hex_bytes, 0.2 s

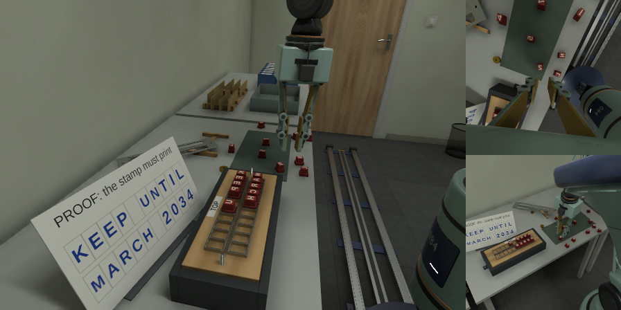R 165 304 721, -2 100 -3, 100 2 1, 27. Base. Camera 413, 1 43 90, 100 -3 0

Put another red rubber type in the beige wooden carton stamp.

A3596884D81181277DD83800800800
